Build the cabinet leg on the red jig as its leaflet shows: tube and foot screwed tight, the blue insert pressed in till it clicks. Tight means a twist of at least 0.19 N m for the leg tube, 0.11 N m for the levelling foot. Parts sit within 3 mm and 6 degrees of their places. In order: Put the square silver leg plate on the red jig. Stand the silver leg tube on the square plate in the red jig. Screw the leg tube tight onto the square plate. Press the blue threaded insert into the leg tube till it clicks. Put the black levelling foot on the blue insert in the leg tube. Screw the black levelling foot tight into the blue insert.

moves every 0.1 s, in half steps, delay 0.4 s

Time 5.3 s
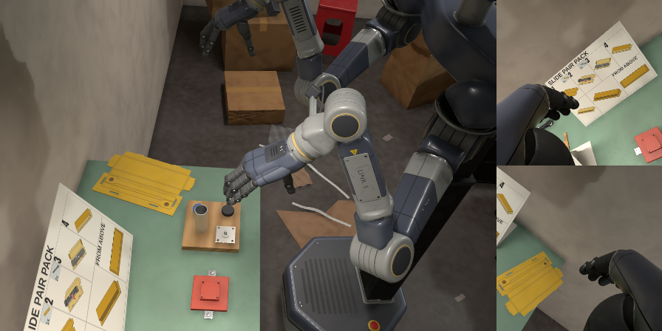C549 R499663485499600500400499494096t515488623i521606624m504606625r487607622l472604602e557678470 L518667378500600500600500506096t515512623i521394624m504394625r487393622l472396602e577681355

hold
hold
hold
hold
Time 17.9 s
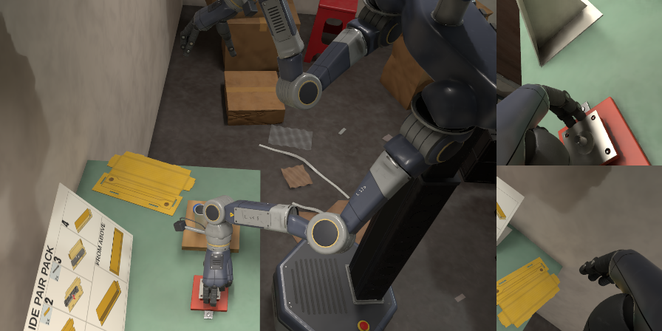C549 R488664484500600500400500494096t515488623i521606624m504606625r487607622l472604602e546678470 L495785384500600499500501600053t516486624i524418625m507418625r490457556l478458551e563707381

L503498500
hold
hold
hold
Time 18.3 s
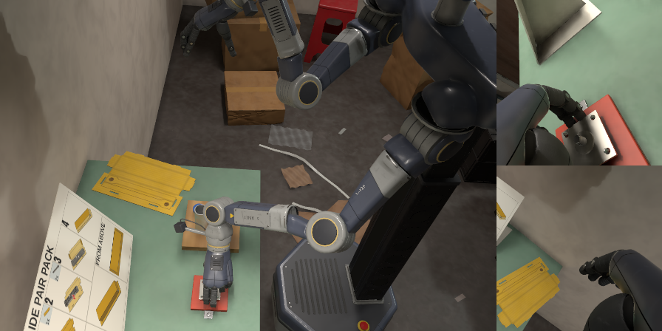C549 R488664484500600500400500494096t515488623i521606624m504606625r487607622l472604602e546678470 L495787384500600499500501600053t516486624i524418625m507418625r490457556l478458551e563707382

Lt500490499i499506500m500503500
L503498503499498502500t500498500i500501500m500501500
L502496501t500501500i500499500m500499500
L502494501500498500500t500503500i500498500m500498500
L502484501t500503500i500497500m500496500
L502470504t500506500i500495500m500495500r500501501l500500501
L500456516500502500500t500506500r500502504l500502504
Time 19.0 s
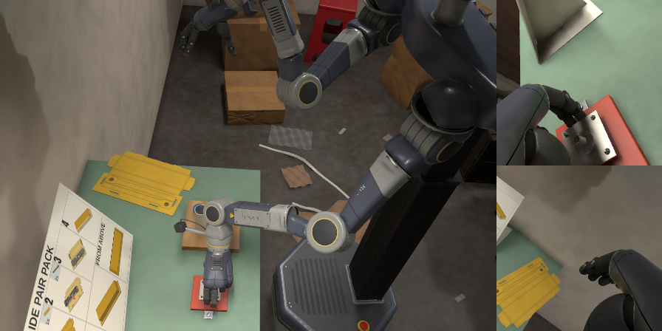C549 R488664484500600500400500494096t515488623i521606624m504606625r487607622l472604602e546678470 L495786384500600499499501600055t515487624i524418625m507417625r490457556l478458551e563707382

L495444530500504500500m500498500r500501503l500501503e487484494
L491438550500506500500t500502500r500501506l501502505e476480503
L488438569500506500500l500500503e470482517
L487442581500508500500l500500503e464482530
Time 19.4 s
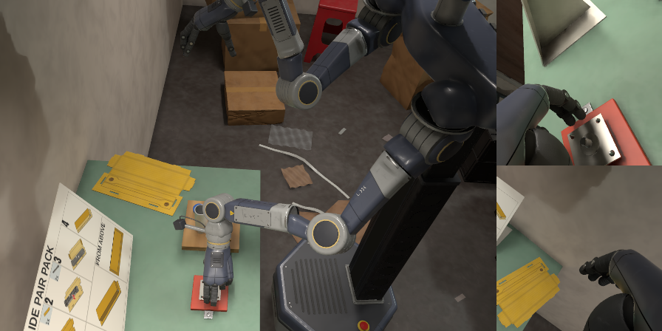C549 R488664484500600500400500494096t515488623i521606624m504606625r487607622l472604602e546678470 L495782385500600499499501600064t515492624i524413625m507413625r490458556l478458551e563707381

L485448585500508500500r500500502l500500502e462480538
L484452586500508500500r500500502e461478546
L484456586500510500500r500500502l500500501e462478551
L484462589500510500500l500500501e462478557
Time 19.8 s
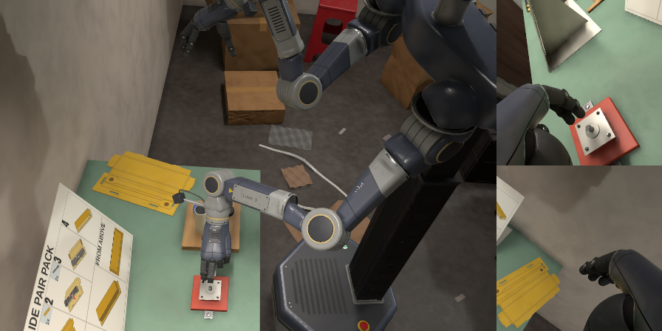C549 R488664484500600500400500494096t515488623i521606624m504606625r487607622l472604602e546678470 L493769397500600499503501600068t515495624i524412625m507412625r490459563l478460557e559704381

L484468589501508498500r500501501e464476564
L485478579501508498500r500501501e472478560
L490490565500508500500e480482551
L493500542502506501500l501501501
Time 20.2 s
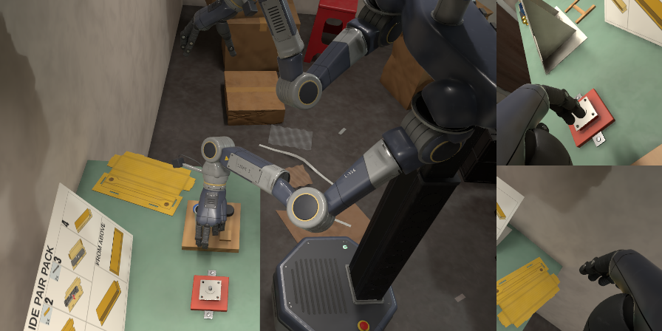C549 R488664485500600500400500494096t515488623i521606624m504606625r487607622l472604602e546678470 L489759416499600499510501599068t515495624i524412625m507412625r490459565l478460558e551699391

L497506521502504501500
L501506508
hold
hold
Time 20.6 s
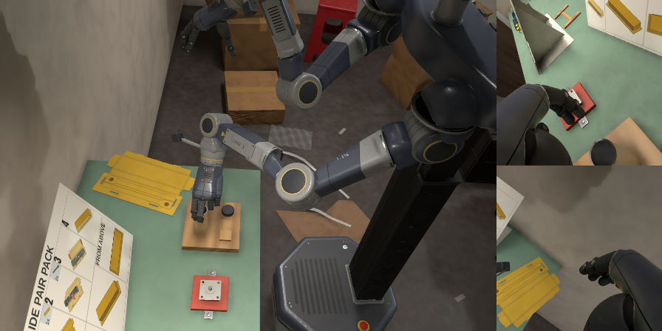C549 R488664485500600500400500494096t515488623i521606624m504606625r487607622l472604602e546678470 L486755432500600499516501599068t515495624i524412625m507412625r490460566l478460559e545695403

hold
hold
hold
L503500500
hold
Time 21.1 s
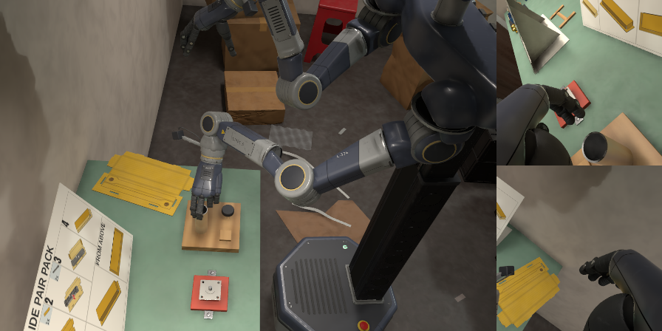C549 R488664485500600500400500494096t515488623i521606624m504606625r487607622l472604602e546678470 L485756434500600500517500599068t515495624i524412625m507412625r490460566l479461560e545695406

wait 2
L501506498t500491500i499508500m500508500
L503514497t500488500i499512500m500512500
L503524497t500488500i500512500m500512500
L501530498t500490500i500512500m500512500
L503528500t500490500i500507500m500510500
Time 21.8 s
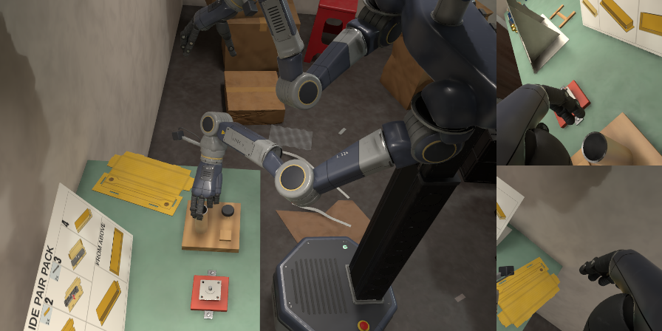C549 R488664485500600500400500494096t515488623i521606624m504606625r487607622l472604602e546678470 L485756434500600500517500599068t515495624i524412625m507412625r490460566l479461560e545695406

L503524500t500492500i500505500m500505500
L503518500t500497500i500504500m500504500
L503512500t500495499i500504499m499503499
Lt502482495i499510497m499509497r500500498l500500498
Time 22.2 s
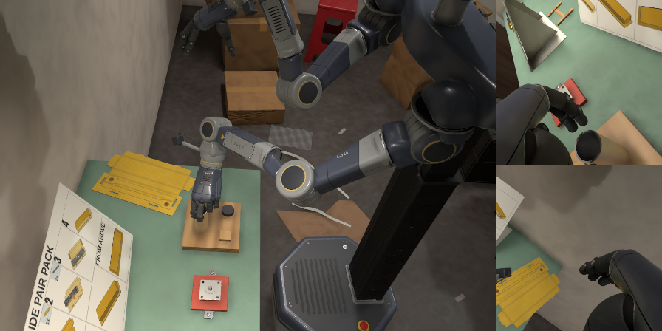C549 R488664485500600500400500494096t515488623i521606624m504606625r487607622l472604602e546678470 L485762433500600500517500599042t515482624i524425626m507425625r490460566l479461560e546696407

L503502500t503470490i498514496m499513495r500500497l501500497
Lt503474492i498513497m500511496
Li498514496m500512496r500500497l501499497
Lt503477494i498514497m500511497r500500497
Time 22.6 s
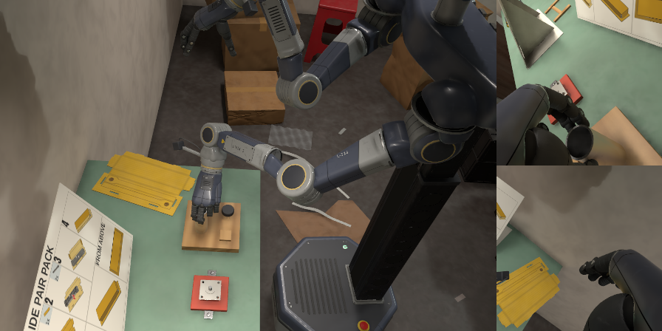C549 R488664485500600500400500494096t515488623i521606624m504606625r487607622l472604602e546678470 L485766433500600500517500599033t515478625i524430626m507431625r490460566l479461560e546697409

Lt502479494i499513497m500510497l500500498
Lt502482496i499510498m500508498r500500497l500500498
L503492500t502485496i499509498m500507498l500500498
L503484497t501487497i499508498m500505498r500499497l500499498
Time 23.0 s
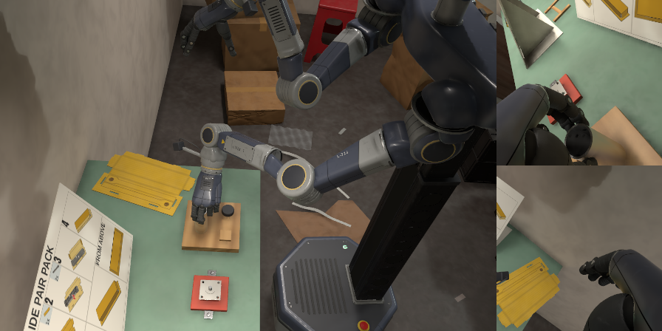C549 R488664485500600500400500494096t515488623i521606624m504606625r487607622l472604602e546678470 L485766434500600500517500599029t515476624i524431625m506432625r490460563l479461557e546698409

L504472483500494500500t501489498i499507499l500499498
L509466465500488500500t501490498m500504499
L514468444500482500500t501489498r499499498
L518472426500478500500l500499499e507498448
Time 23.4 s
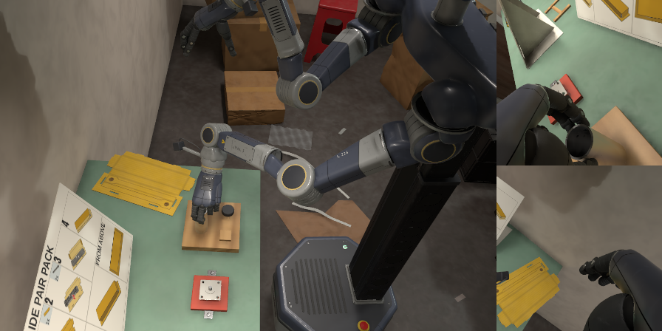C549 R488664485500600500400500494096t515488623i521606624m504606625r487607622l472604602e546678470 L486766434500600500517500599030t515477624i524431625m506432625r490460560l479460554e546698408

L520478418500474500500t501490498i499506499e511498447
L520482415500472500500r500498499e516502450
L520486415498472499500t501491498e518504455
L520490415498472499500e518502457
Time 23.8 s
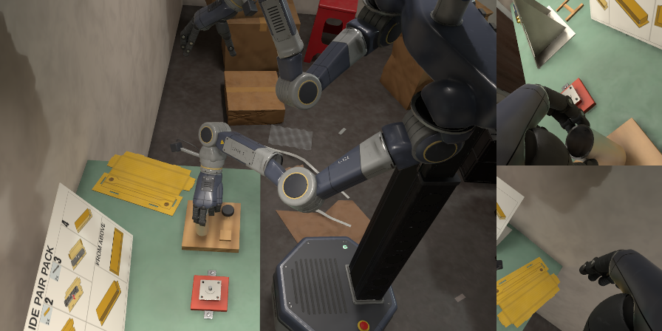C549 R488664485500600500400500494096t515488623i521606624m504606625r487607622l472604602e546678470 L487760426500600500509500600031t515477624i524431626m507432625r490459557l479459552e547698401

L520494415500472500500t501492499m500503499e518502460
L519498416500472500500t501491498i499505498e517502465
L517504428500474500500e512502476
L513508445498476499500e506500490
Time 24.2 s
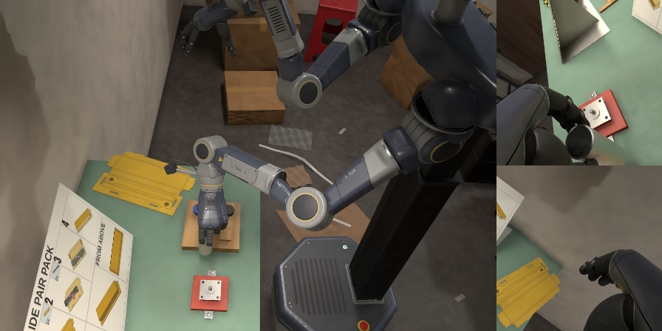C549 R488664484500600500400500494096t515488623i521606624m504606625r487607622l472604602e546678470 L491756407500600500488500599031t515477624i524431626m507432625r490458556l478459551e551698389

L509512465497482500500t501488497i499507498m500505498e500498497
L506512484499486502500t502484496i499509498m500507497
L504506495t502482496i499510498m499508497
Lt502481495
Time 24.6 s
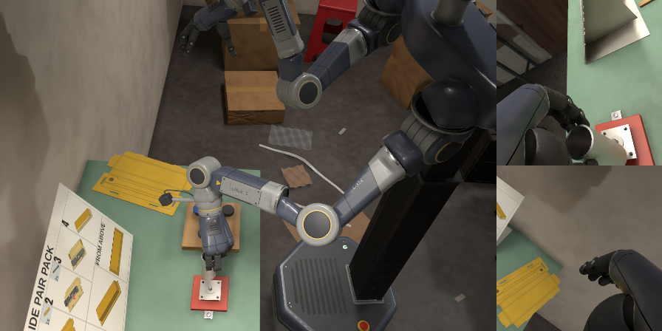C549 R488664484500600500400500494096t515488623i521606624m504606625r487607622l472604602e546678470 L494756389500600500467500595031t515478624i524431625m507432625r490457556l478459551e555699381

Li498511497
hold
Lt501483496
hold
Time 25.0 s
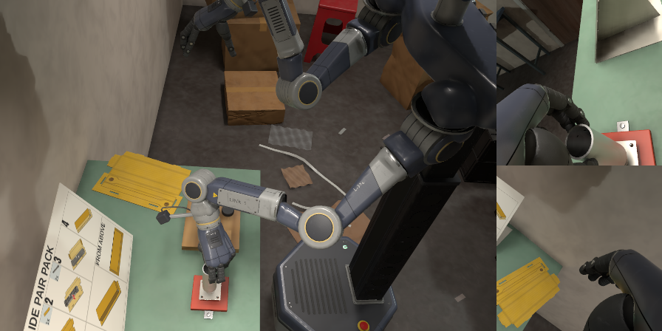C549 R488664484500600500400500494096t515488623i521606624m504606625r487607622l472604602e546678470 L495759383500600500457500590030t516477624i524431625m507433625r490457556l478459551e556699380

hold
L502498504i499510498
hold
Lt501483496m500506498
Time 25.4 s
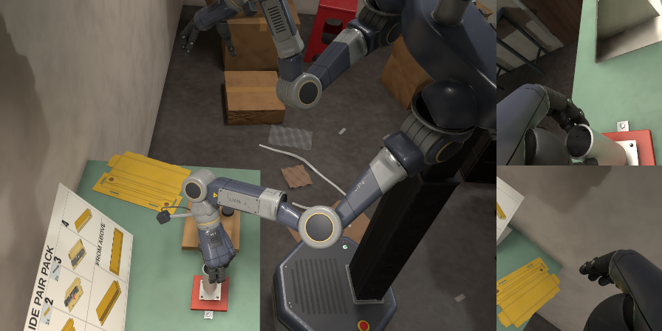C549 R488664484500600500400500494096t515488623i521606624m504606625r487607622l472604602e546678470 L495759383500600500458500591030t515477624i523431625m506433625r490457556l478459551e556699380

hold
Lt501484497i499509498
L504498501t501485497
L507500504496500502500
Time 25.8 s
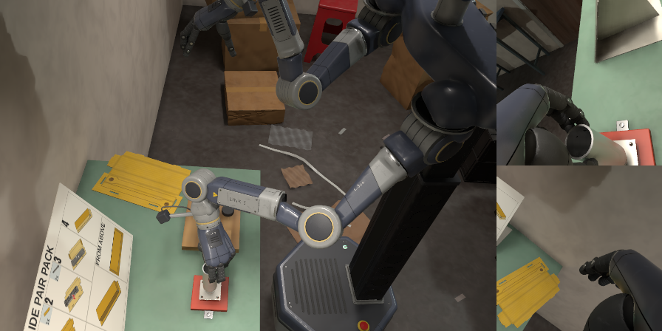C549 R488664484500600500400500494096t515488623i521606624m504606625r487607622l472604602e546678470 L495759384500600500458500591030t515477624i524431625m506433625r490457556l478459551e556699381

L506502505496496502500t501486497m501505498
L503504505497486500500t501487497i499508498
L503506503498478499500
L503506503500478500500t501488497
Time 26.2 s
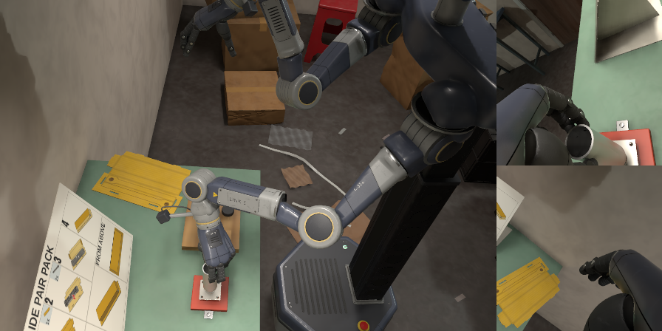C549 R488664484500600500400500494096t515488623i521606624m504606625r487607622l472604602e546678470 L495759384500600500458500591030t515477624i524431626m506433625r490457556l478459551e556699380

L502506501500484500500i499507498
L502506501500492500500
L502508501t502484497i499508498
L503512503t502481496i498510498m499507499
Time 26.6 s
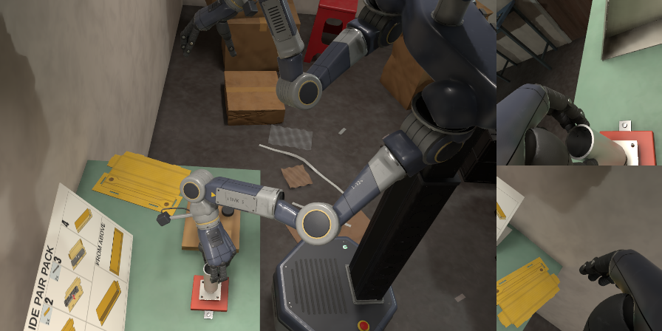C549 R488664484500600500400500494096t515488623i521606624m504606625r487607622l472604602e546678470 L496760384500600497449502586031t515477624i524431625m507432625r490457556l478459551e554699383

L502498501500500500500t503478494i498511497m499508497
hold
Li499512497m500509497
hold
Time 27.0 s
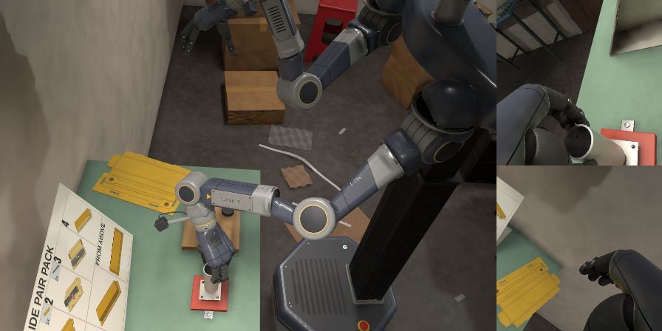C549 R488664485500600500400500494096t515488623i521606624m504606625r487607622l472604602e546678470 L496761384500600497443502582030t514477624i524432625m507433624r490457556l478459551e553699385

hold
hold
Lt502481495m500508497
Lt502482496
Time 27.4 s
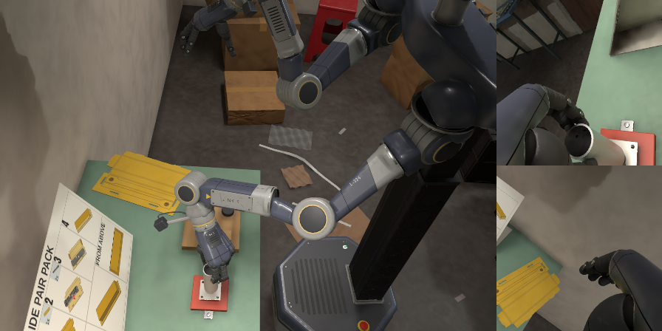C549 R487665484500600500400500494096t515488623i521606624m504606625r487607622l472604602e546678470 L495761384500600497442502582030t515476624i523431625m506433624r490457556l478459551e553699385

L503498503t502483496i498511497m500507498
L504498501500500503500t502484496
L507498501500502506500t502484496i498510497m500506498
L506500502499508504500t502485497i499509498
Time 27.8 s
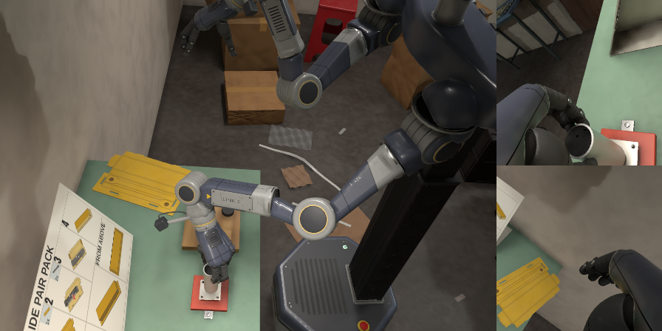C549 R488664485500600500400500494096t515488623i521606624m504606625r487607622l472604602e546678470 L496761384500600497442502582030t515476624i524431625m506432625r490457556l478459551e553699385

L504504501499516502500
L503506500499522502500
L503506500499522502500
L503506503500514500500
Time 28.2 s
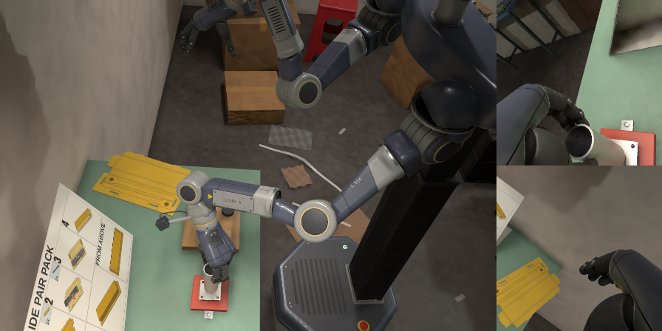C549 R488664484500600500400500494096t515488623i521606624m504606625r487607622l472604602e546678470 L496761384498600498443501582030t515477624i523431625m507433625r490457556l478459551e554700384

L502506501
Lt501486497m499505499
Lt500486497
hold
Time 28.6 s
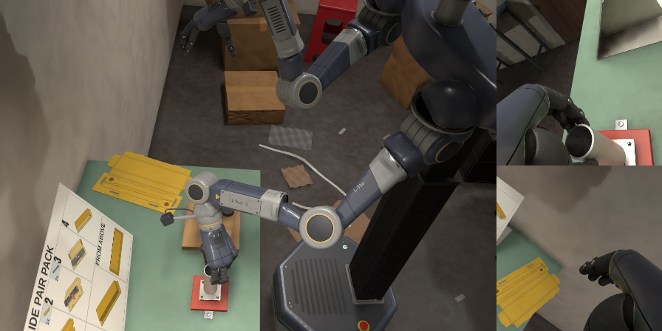C549 R488664484500600500400500494096t515488623i521606624m504606625r487607622l472604602e546678470 L496762384496600497456501590030t515477624i524431625m507433625r490457556l478459551e557702382

hold
hold
Le505514515
Le512526526
Le512528532
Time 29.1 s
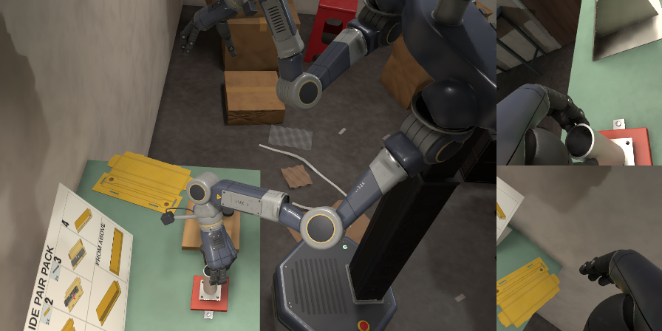C549 R488664484500600500400500494096t515488623i521606624m504606625r487607622l472604602e546678470 L496763384496600497457501591030t516477624i524431625m506433625r490457556l478459551e557702382

Le511524533
Le510522532
Le508520533
Le508518533
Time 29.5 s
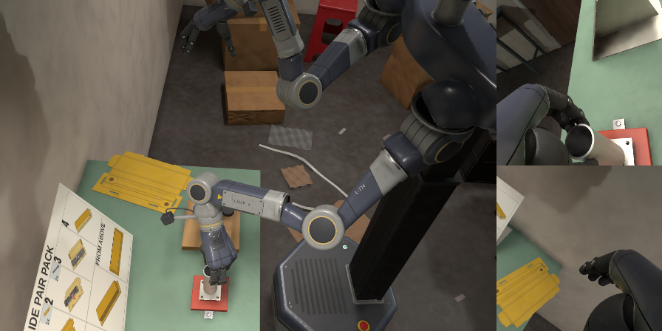C549 R488664484500600500400500494096t515488623i521606624m504606625r487607622l472604602e546678470 L496763384496600497457501590030t515477624i524431625m506433625r490457556l478459551e559705384

Lt500487497i499508498e507516535
Le507514535
Le506512536
Le506512536
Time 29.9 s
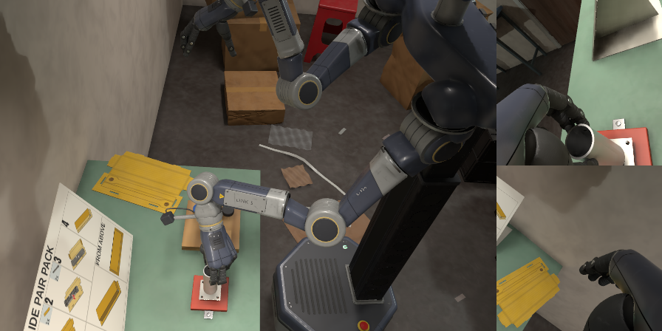C549 R488664484500600500400500494096t515488623i521606624m504606625r487607622l472604602e546678470 L496763384496600497457501590030t515477624i524431625m506433625r490457556l478459551e561710391

L506504502500502500500t500486497i498509498e504510535
L504504501500514500500e514512520
L504504501500530500500
L506504500500556500500
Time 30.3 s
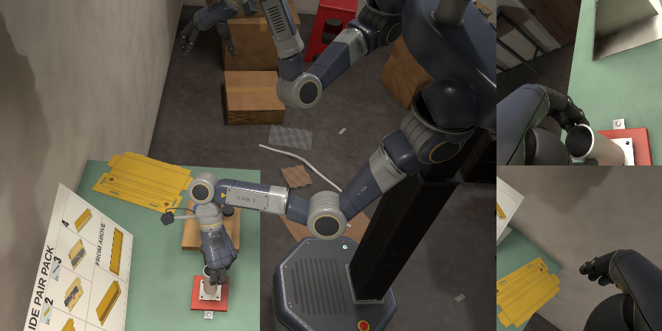C549 R488664484500600500400500494096t515488623i521606624m504606625r487607622l472604602e546678470 L496763384496600497457501590030t515477624i524431625m506433625r490457556l478459551e563714398

L506504500500586500500
L506504500498600499500
L504504501498604499500t499485497m501505498
L503504500500604500500
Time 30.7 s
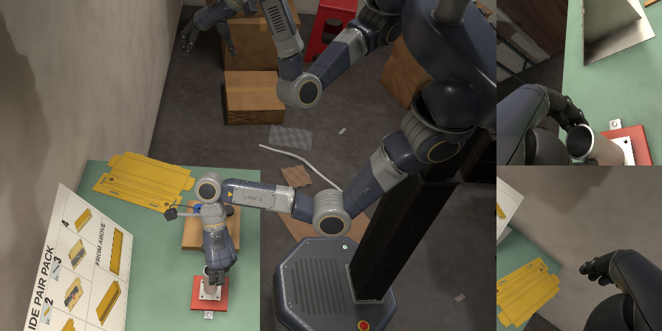C549 R488664485500600500400500494096t515488623i521606624m504606625r487607622l472604602e546678470 L496763384496600498473501596030t515477624i523431625m506433625r490457556l478459551e567717402

L504504501500602500500
L503504503499596502500e555510497
L502504501500592503500
L502504501500592500500
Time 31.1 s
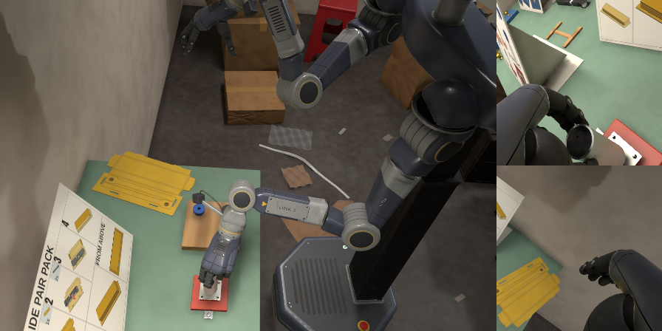C549 R488664484500600500400500494096t515488623i521606624m504606625r487607622l472604602e546678470 L496763383496600501547501588030t515477624i523431625m506433625r490457556l478459551e586725399

L502504501500590500500
L502504501500592500500
L503504503500598500500
L503504503501602498500
